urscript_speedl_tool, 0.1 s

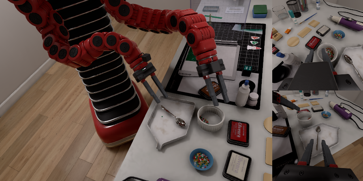R -14 580 489, 44 64 -62, -82 1 -57, 28. L 186 560 425, 17 68 -72, -96 -5 -27, 28. Camera 646, -14 72 68, 98 19 0

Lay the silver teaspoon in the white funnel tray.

speedl(in_tool([0.038, 0.000, -0.085, 0.00, 0.00, 0.00]), a=5) # right
rq_move(166) # right
speedl(in_tool([0.035, -0.002, -0.089, 0.00, 0.00, 0.00]), a=5) # left
rq_move(166) # left
